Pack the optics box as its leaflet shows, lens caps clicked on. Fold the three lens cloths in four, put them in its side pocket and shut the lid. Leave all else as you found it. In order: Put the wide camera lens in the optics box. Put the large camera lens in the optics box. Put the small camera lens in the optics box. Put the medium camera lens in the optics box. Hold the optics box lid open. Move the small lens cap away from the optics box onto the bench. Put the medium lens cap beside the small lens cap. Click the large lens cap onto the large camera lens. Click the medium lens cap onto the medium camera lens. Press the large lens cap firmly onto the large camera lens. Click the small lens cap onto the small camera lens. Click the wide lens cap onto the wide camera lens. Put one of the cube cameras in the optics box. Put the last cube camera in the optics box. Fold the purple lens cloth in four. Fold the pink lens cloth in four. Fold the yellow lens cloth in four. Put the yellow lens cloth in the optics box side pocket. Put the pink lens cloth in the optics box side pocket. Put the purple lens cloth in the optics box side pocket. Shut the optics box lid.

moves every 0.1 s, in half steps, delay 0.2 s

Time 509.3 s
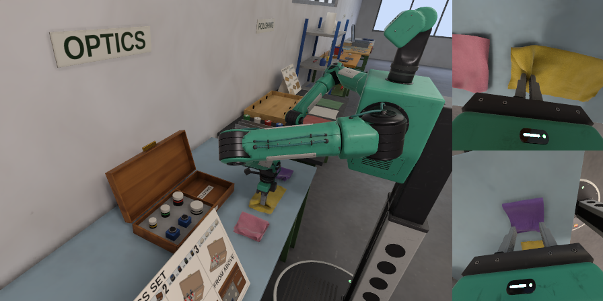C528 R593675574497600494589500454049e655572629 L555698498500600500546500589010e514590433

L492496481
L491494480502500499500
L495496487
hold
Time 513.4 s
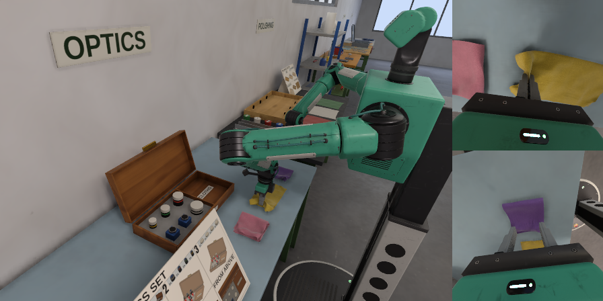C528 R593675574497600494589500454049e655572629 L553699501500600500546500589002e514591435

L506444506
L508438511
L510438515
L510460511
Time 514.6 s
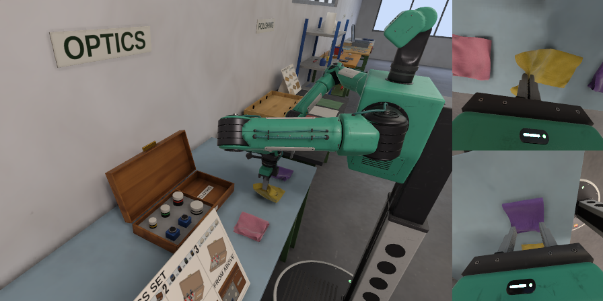C528 R593675574497600494589500454049e655572629 L555680505500600500546500589002e512580436

L516432521
L512434514e501456515
L507436505e499456507
L502438495
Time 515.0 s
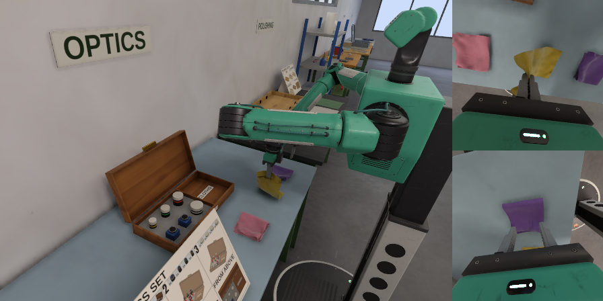C528 R593675574497600494589500454049e655572629 L559665511500600500546500589002e512573440

L496444484
L489456470
L482466457
L476476447
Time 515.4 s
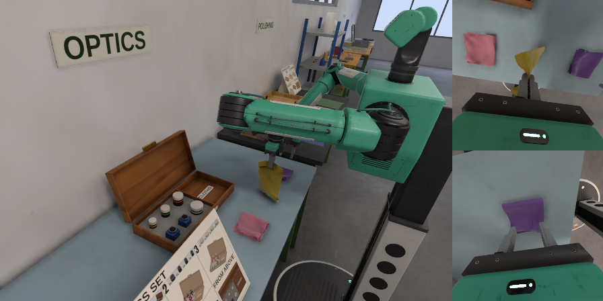C528 R593675574497600494589500454049e655572629 L559652509500600500546500589002e512564438

L471482441
L471490436
L472496438
L475500443498500501500e501492438
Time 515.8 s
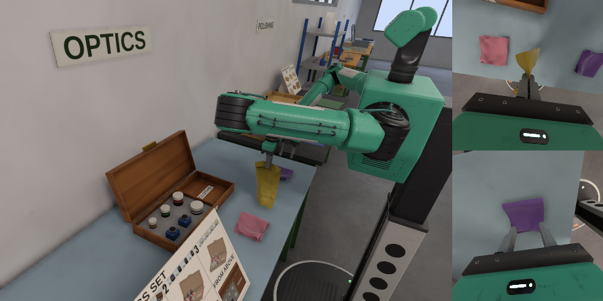C528 R593675574497600494589500454049e655572629 L553647498500600501546499589002e510559424

L477500449e504490448
L482502462
L489502474
L496502484
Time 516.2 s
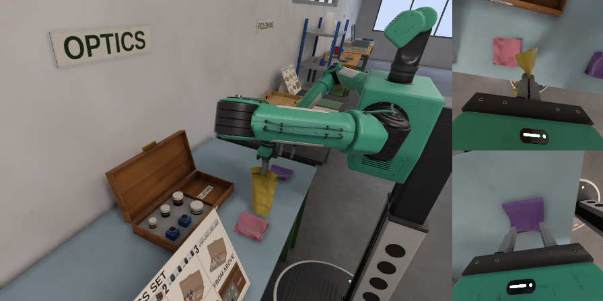C528 R593675574497600494589500454049e655572629 L547647486500600500546500589002e511558410

hold
hold
hold
hold
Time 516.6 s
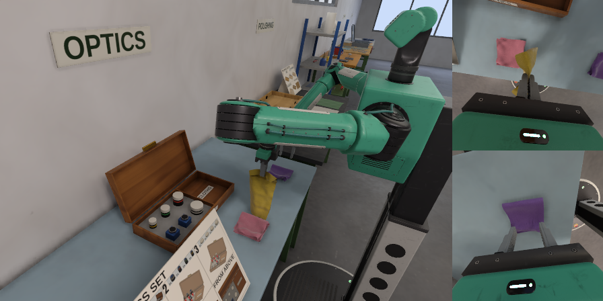C528 R593675574497600494589500454049e655572629 L546648484500600500546500589002e511558405

hold
hold
hold
hold
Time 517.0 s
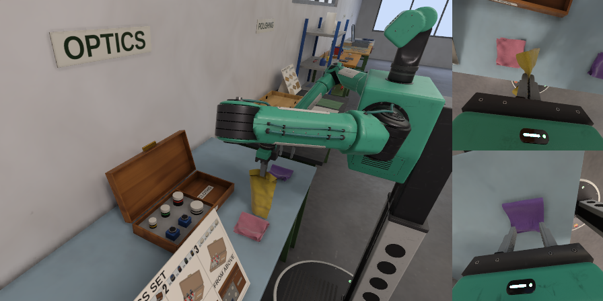C528 R593675574497600494589500454049e655572629 L546648484500600500546500589002e511558405

hold
hold
hold
hold
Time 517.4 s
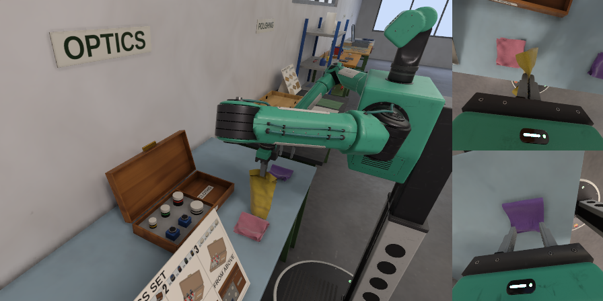C528 R593675574497600494589500454049e655572629 L546648484500600500546500589002e511558405

hold
hold
hold
hold
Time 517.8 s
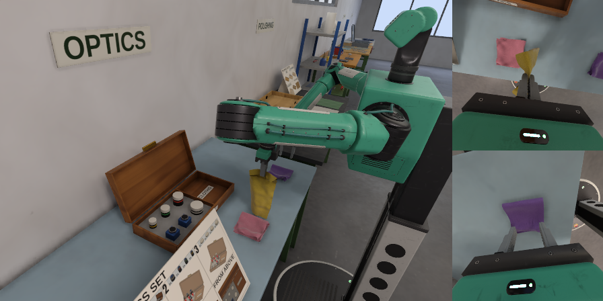C528 R593675574497600494589500454049e655572629 L546648484500600500546500589002e511558405

hold
hold
hold
L500504500500486500500
L501512502500474500500
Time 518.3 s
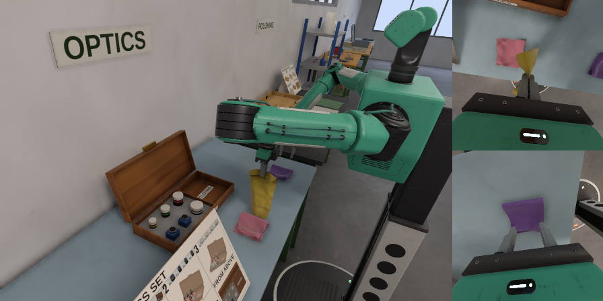C528 R593675574497600494589500454049e655572629 L546648484500600500546500589002e511558405

L506518506500470500500
L508522511500470500500
L515524524501482502500
L522528534
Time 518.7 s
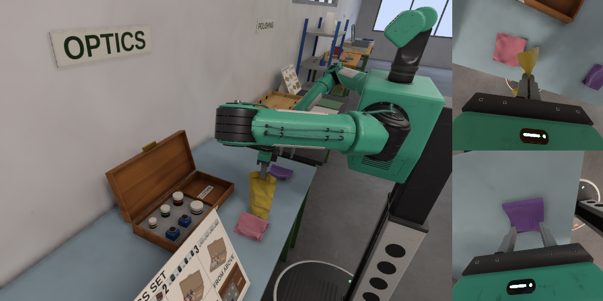C528 R593675574497600494589500454049e655572629 L547651485500600499529501596002e511560407

L525526543
L527526547502504499500
L527528547502506499500e503520566
L527532547500508500500
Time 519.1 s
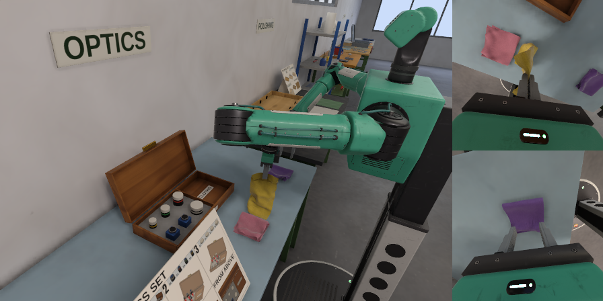C528 R593675574497600494589500454049e655572629 L551657493499600500524501597002e510565417

L527536547500510500500
L527540547502510499500
L526542545502508499500
L524544542500508500500
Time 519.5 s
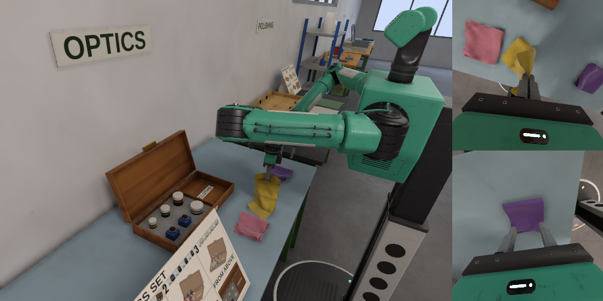C528 R593675574497600494589500454049e655572629 L557665504500600499531501595002e511571432

L524546542501508502500
L524546542503508501500
L523544540502510499500
L521542536500510500500
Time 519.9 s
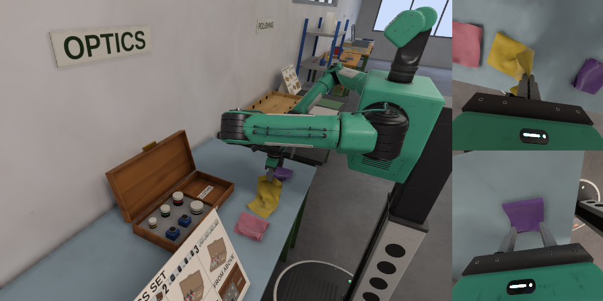C528 R593675574497600494589500454049e655572629 L562676515500600499537501593002e514579445

L519536531501508502500
L517530527503508501500
L514522522502508499500
L510514515
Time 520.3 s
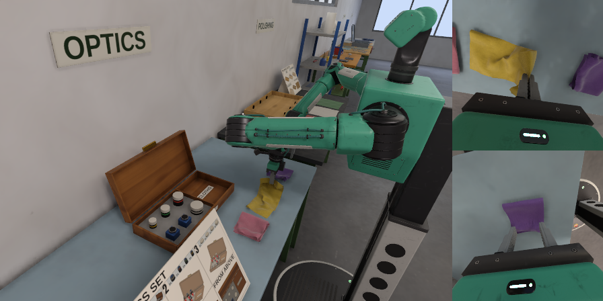C528 R593675574497600494589500454049e655572629 L566685523500600500543500590002e519587455

L506506506500502500500
hold
hold
hold
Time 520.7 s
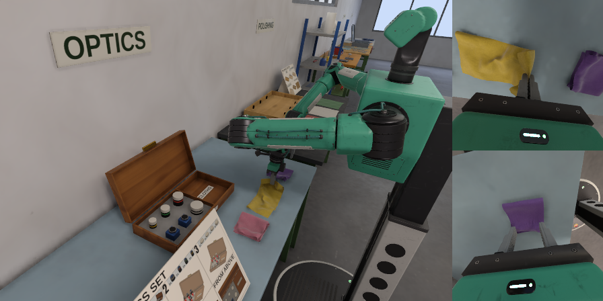C528 R593675574497600494589500454049e655572629 L568688526500600500546500589002e521590459

R511494517e529506503 L503496505500496500500
R522490538e559508505 L506496515500494500500
R527490547498500501500e565502504 L510494524500492500500
R525490548 L510494528500488500500
R522490545498500501500 L510496531500486500500
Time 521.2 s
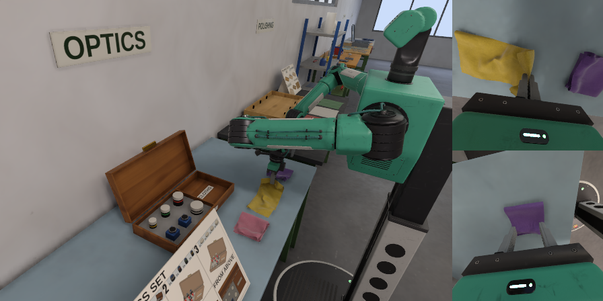C528 R595674578497600494589500454049e662573629 L568688528500600500544500590002e522590460

R521490543 L508496532501486502500
R522490545498500501500 L511496533503488501500
R522490547 L511496535502490499500
R522492547498502501500 L511498535500492500500
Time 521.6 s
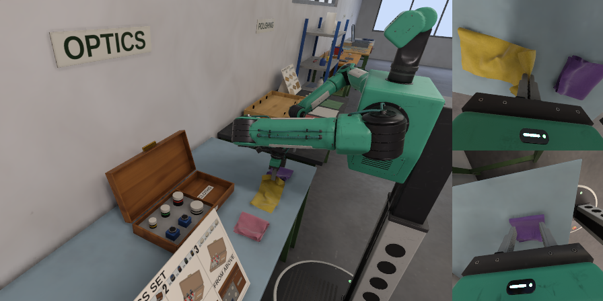C528 R600673589496600492589500454049e674572629 L570687535500600499535501594002e525591465

R521492548496502502500 L511498535
R520492546496500502500 L511498535
R518492543497500504500 L511498533
R510494524 L510498528
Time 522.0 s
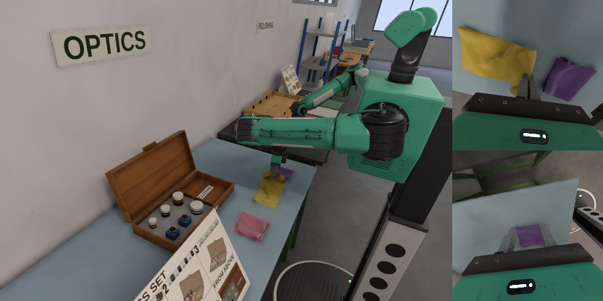C528 R605671600495599489589500454049e685571628 L573687544500600500530500596002e529593471

R504496507500500500500 L508498523
L506498515
L502498508
hold
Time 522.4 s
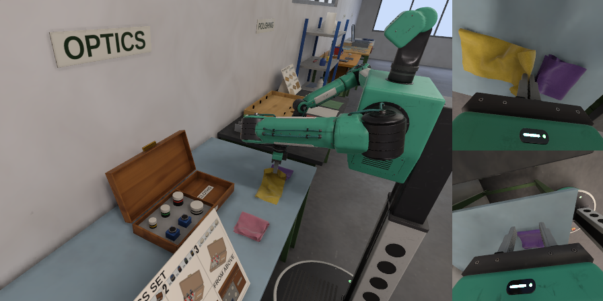C528 R607670606493599488589500454049e691570627 L575687551500600500530500595002e533594476

L502498499
hold
hold
L492478472500504500500
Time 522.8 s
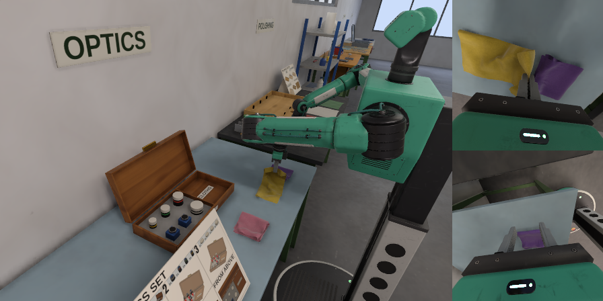C528 R607670606494599488589500454049e691570627 L575687552500600500530500595002e534594477

L486456448500508500500
L483446441500508500500
L484446443500506500500
L483444446500506500500e468456460
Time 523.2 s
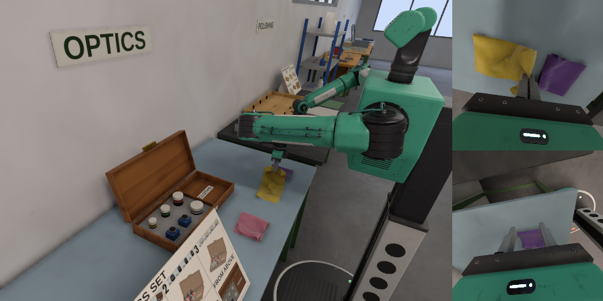C528 R607670606494599488589500454049e690570627 L573681545500600500533500594002e529591473

L482442449499506498500e470452460
L482440449499506498500e469454455
Re495496503 L484442448498506501500
L484442448498506501500
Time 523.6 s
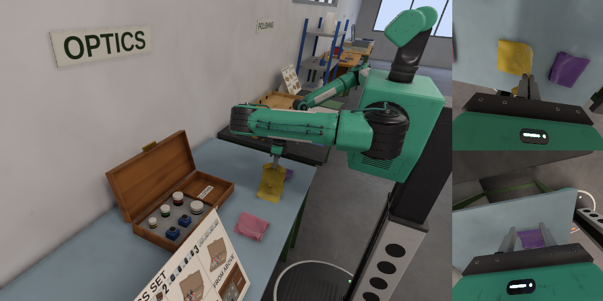C528 R607670606494599488589500454049e690570627 L569669534500600501538499593002e522580463

L482442449500508500500
L481442447500508500500
L481442447500506500500
L478448446500506500500
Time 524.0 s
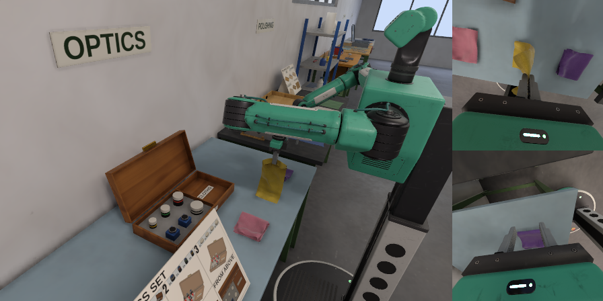C528 R607670606494599488589500454049e690570627 L565656523500600500543500590002e516571452

L476454442
L476460438
L473466435
L469474433
